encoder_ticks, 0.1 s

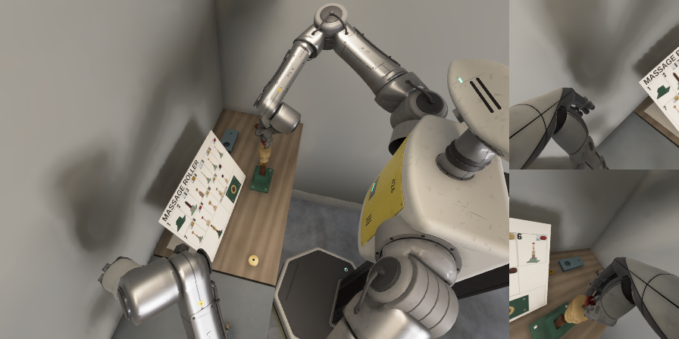R joints 93 57 -98 121 -115 92 -44, 512 -219 263, -1 0 -100, 64 -76 0, 16, tips 15 32 135, 26 63 136, 7 65 135, -12 47 60. L joints 23 53 -2 126 48 -98 36, 582 399 340, 0 0 -100, -100 0 0, 104, tips 9 10 133, 25 -112 135, 7 -113 135, -11 -113 131. Torso joints 839. Base. Camera 302 432 982, 21 -56 -80, -91 -40 4
3112,2696,929,3428,737,3096,1544,16,15,32,135,26,63,136,7,65,135,-12,47,60,2310,2655,2022,3486,2591,935,2454,104,9,10,133,25,-112,135,7,-113,135,-11,-113,131,839,0,0,2048

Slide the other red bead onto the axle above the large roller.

3090,2683,920,3424,712,3090,1560,1,12,45,132,24,57,133,6,60,134,-11,46,60,2310,2655,2023,3487,2591,935,2454,104,9,10,133,25,-112,135,7,-113,135,-11,-113,131,839,0,0,2048
